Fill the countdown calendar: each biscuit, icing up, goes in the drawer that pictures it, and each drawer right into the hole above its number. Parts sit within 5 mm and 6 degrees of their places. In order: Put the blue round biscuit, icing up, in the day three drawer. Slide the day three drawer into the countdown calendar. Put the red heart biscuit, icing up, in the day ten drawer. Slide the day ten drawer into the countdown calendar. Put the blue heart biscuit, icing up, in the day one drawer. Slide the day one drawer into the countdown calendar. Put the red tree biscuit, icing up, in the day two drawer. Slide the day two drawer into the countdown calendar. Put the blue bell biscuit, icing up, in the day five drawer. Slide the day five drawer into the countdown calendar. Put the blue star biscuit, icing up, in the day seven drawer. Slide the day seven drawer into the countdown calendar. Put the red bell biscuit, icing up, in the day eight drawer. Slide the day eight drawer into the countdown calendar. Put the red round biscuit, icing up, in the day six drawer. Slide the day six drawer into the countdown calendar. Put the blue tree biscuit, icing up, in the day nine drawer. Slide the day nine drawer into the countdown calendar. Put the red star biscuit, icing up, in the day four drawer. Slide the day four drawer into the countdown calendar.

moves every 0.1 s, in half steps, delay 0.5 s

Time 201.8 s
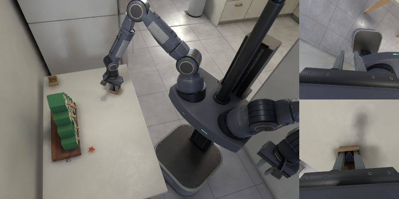C553 R453752455500600500407500538023e488625472 L609684314500600500432500573025e680612347

hold
hold
R500492500
R500484500
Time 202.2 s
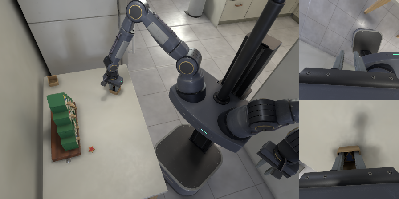C553 R453753455501600500407500538026e487626472 L609684314500600500432500573025e680612347

R502470501
R502458501
R503448503497500501500
R504448506492498503504
R508456517482500507500
R514472528471500511500
R517488540461500516500e565508587
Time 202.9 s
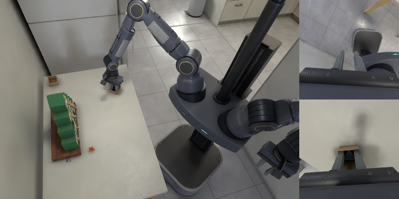C553 R453750455501600500407500538026e489624472 L609684314500600500432500573025e680612347

R519500546453500517500e568528599
R517508542455500518500e565546600
R513514536462502516500
R508518521476502511500
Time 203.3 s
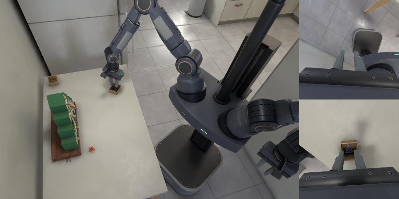C553 R454739457498600494407500537026e498617477 L609684314500600500432500573025e680612347

R503518508
R500510500
R502504501500498500500
R502500501
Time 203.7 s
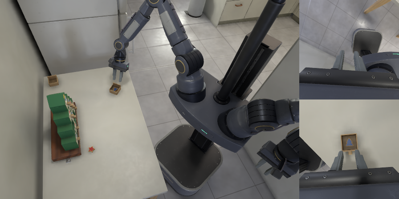C553 R457738465488594467407501537030e512622496 L609684315500600500432500573025e680612347

hold
hold
hold
hold
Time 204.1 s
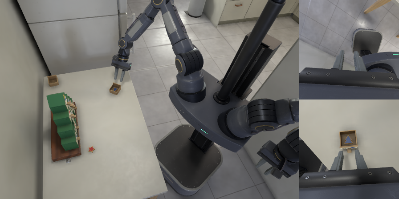C553 R458742468481587454408500538030e516629505 L609684315500600500432500573025e680612347

R501500498
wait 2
R502506496
R501514494
R498526490
R496536489
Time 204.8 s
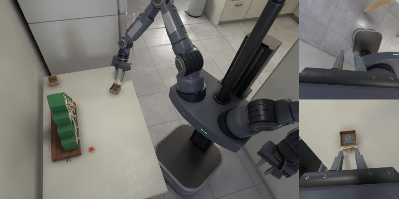C553 R459742468482587454407500537030e516629505 L609684315500600500432500573025e680612347

R497538492500502500500
R498532495
R501522498
R502512501
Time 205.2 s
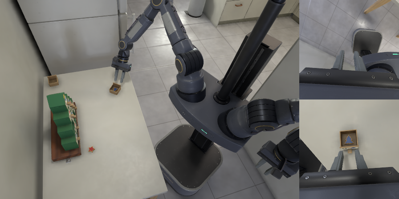C553 R459744468482587453407501537030e516631506 L609684315500600500432500573025e680612347

R500504500
R501500498
hold
R500498500500500500478
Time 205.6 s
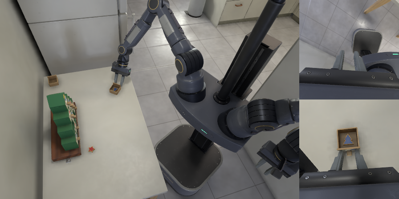C553 R458752466481587453408501538030e512637507 L609684315500600500432500573025e680612347

hold
hold
hold
hold
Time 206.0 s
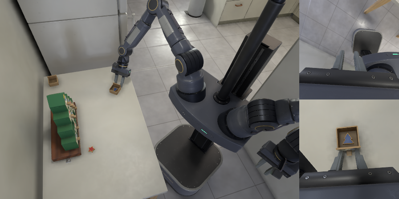C553 R458753466481587454408500538030e512639507 L609684315500600500432500573025e680612347

hold
R503500499500500500495
hold
hold
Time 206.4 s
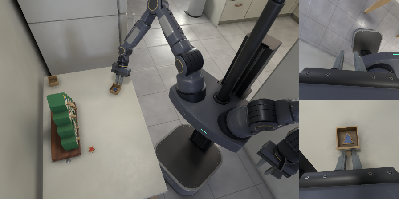C553 R458753466481587454408501538013e512639507 L609684315500600500432500573025e680612347

hold
R500490500
R500480500
R501462498
R498448495
R487438484497506497500
R478436466495512491500
R462442447496516489500
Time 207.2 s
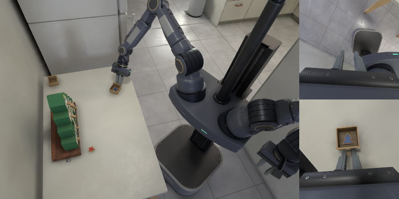C553 R458752466481587454408501538013e512638507 L609684315500600500432500573025e680612347

R448452429496522489500
R438460421496526494500
R434462417498528499500
R433464414499530502500
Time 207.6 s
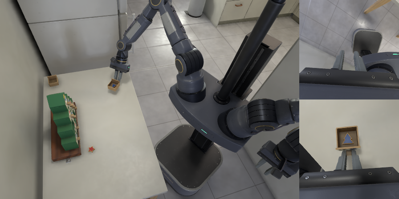C553 R457742465481586453408502540013e514630504 L609684315500600500432500573025e680612347

R436468416500530500500
R448478419498530499500
R464490423498530499500
R484508432500530500500
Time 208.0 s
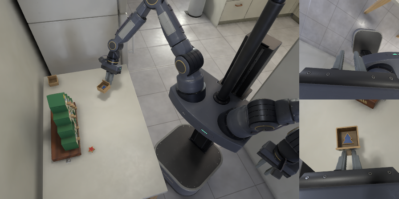C553 R444731448479586454417510556013e507622493 L609684315500600500432500573025e680612347

R502522435500530500500
R513532436500530500500
R517536442500530500500
R518536443500528500500
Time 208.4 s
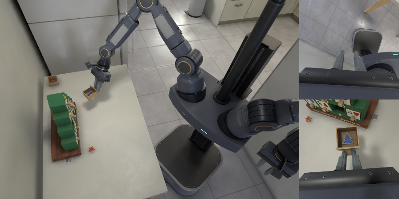C553 R431725430470586459432510573013e498618478 L609684314500600500432500573025e680612347

R514534447504526502500
R503530453507522503500
R489524460509518504500
R479514473511510505500
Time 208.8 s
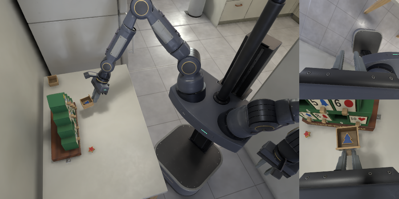C553 R431731416461586467450510586013e491616462 L609684314500600500432500573025e680612347

R475508483511506505500
R478502490507502503500
R486500496
hold
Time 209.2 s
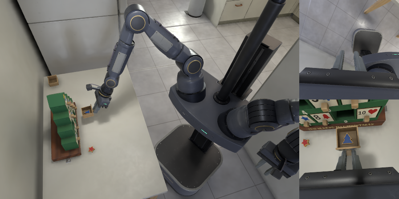C553 R432738405455587478467507594013e487616440 L609684314500600500432500573025e680612347

R499500502
hold
hold
R502498501
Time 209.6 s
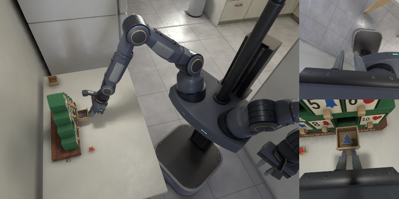C553 R427740401452587485470500595013e487619423 L609684314500600500432500573025e680613347

hold
R500498500
R496498500
R488500497
R480500491
R470500489
R464500489
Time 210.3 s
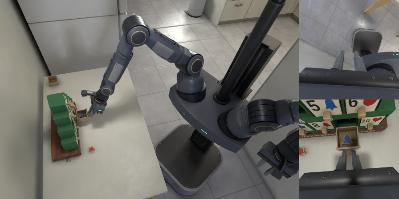C553 R427740401452587485470500595013e487619423 L609684314500600500432500573025e680613347

R460500487
R460498487
R465498489
R473498493
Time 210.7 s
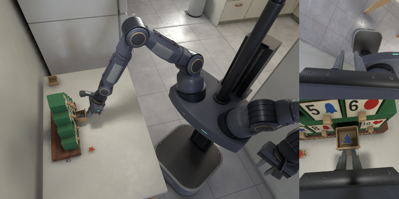C553 R424740400452587485470500595013e486620421 L609684314500600500432500573025e680612347

R480498496
R488498497
R494498499500500500512
hold
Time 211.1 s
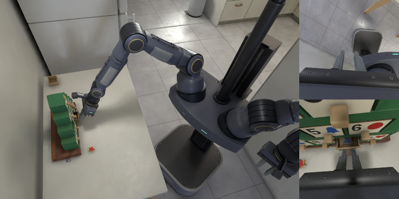C553 R416741398452587485470500595013e485624418 L609684314500600500432500573025e680613347

hold
hold
hold
hold
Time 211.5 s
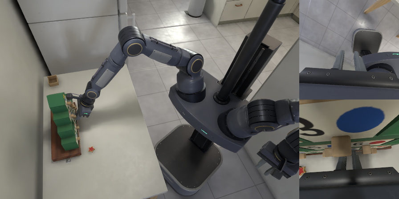C553 R411741396452587485470500595013e484627416 L609684314500600500432500573025e680613347

R500498500
hold
hold
R506498502
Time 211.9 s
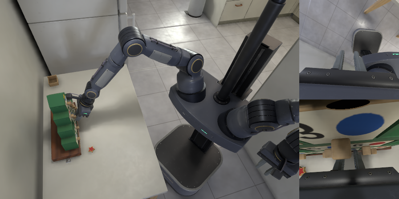C553 R410741396453587485470500595025e484627416 L609684314500600500432500573025e680612347

R515494506
R531490509
R547486512
R567482512502496494500
R583478510505490489500
R599474504505486485500
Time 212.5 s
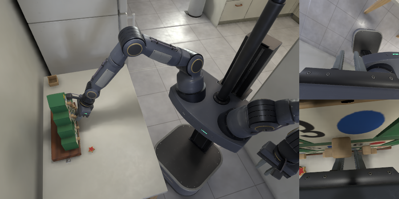C553 R411741396452587485470500595025e484627416 L609684314500600500432500573025e680613347

R610472498507482479500
R615470497510480478500
R618470495512478477500
R620470495512478477500
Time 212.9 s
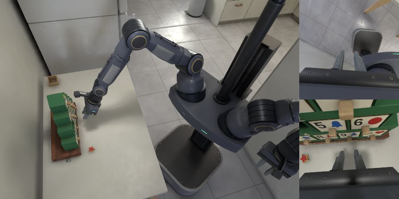C553 R423737398455588485468500595025e487620418 L609684314500600500432500573025e680613347

R622468496515478476500
R621468498515478476500
R616470498516478479500e569466486
R605472500514480482500e565472487
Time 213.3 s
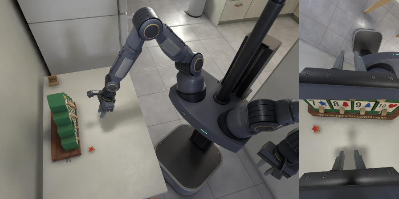C553 R446731398470594485455500590025e498609420 L609684314500600500432500573025e680612347

R590476500513484484500e555478493
R563482501509490489500e535486500
R539488500506494492500
R517494501
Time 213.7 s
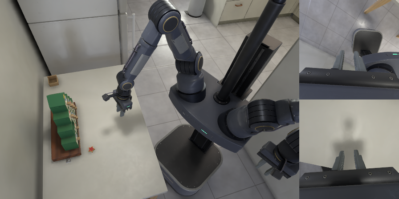C553 R472725396489599491441500581025e512599417 L609684314500600500432500573025e679612347

R506500502501498498500
R501500503
hold
hold
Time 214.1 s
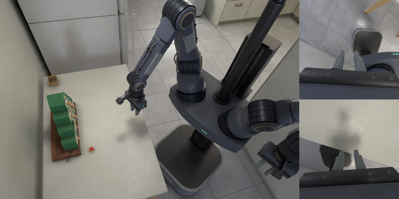C553 R489720396499600499433500574025e524594416 L609684314500600500432500573025e680612347

hold
hold
R498500504
hold
hold
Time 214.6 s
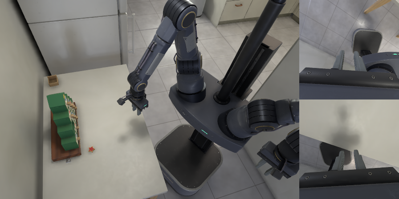C553 R491720396500600500432500573025e525594416 L609684314500600500432500573025e680612347

hold
B502497500
B506489500
R499500502 B513477501
B520465501
B526455501
B529450501
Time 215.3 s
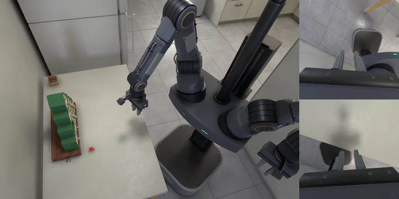C553 R490720396500600500432500573025e524594416 L609684314500600500432500573025e680612347

B530448502
B530448502
B528450501
B524456501
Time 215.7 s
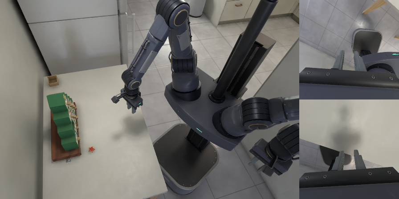C553 R484719398500600500432500573025e514594419 L603684316499600500431500573025e670612350

B520465501
B514476500
B507488500
hold
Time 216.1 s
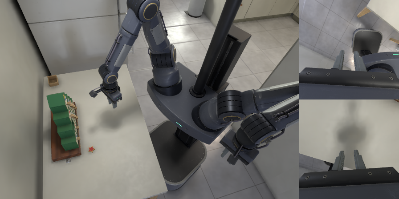C553 R459720405500600500432500573025e490594426 L579684324500600500431500573025e646612358

hold
hold
hold
hold
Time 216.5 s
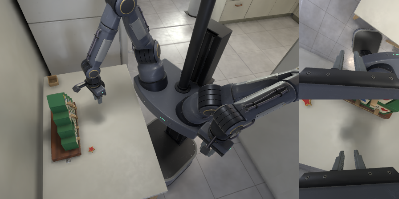C553 R438720411501600500431501573025e473594432 L558684331500600500431500572025e629613364

hold
hold
R501502492500500500510
R500508476
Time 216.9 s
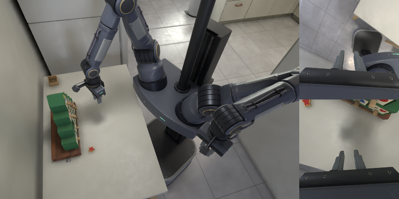C553 R439720411500600500431500573025e472594432 L559684330500600500431500572025e628612364

R499516452
R500522430
R499528412500498500500
R500534400
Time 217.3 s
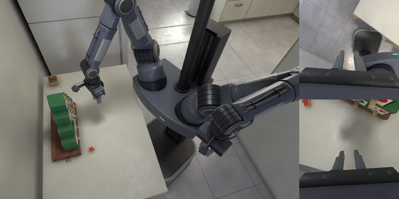C553 R438720411500600500431500573025e472594432 L558684330500600500431500572025e628612364

R501534398
R501534398497498501500
R500534400
R499536406
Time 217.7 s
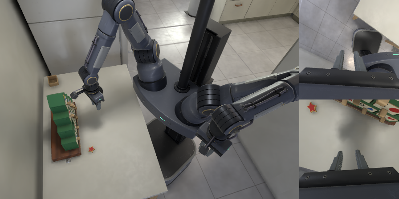C553 R438723401501600500431500573035e471597423 L558684330500600500431500572025e628612364

R500538424498498499500
R500534450
R499526471
R498518490
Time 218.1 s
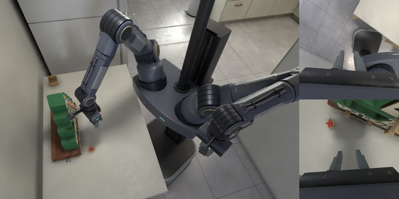C553 R438731379500600500430500572035e471607407 L558684330500600500431500572025e628612364

R500508500
R501502503
hold
hold
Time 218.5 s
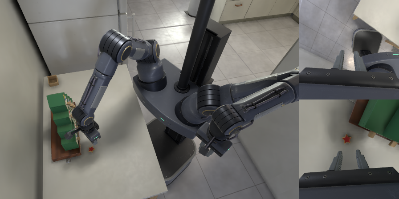C553 R438739361501600500430500571035e471618396 L558684330500600500431500572025e628612364

R498506504
R498516504
R499528502
R499536502
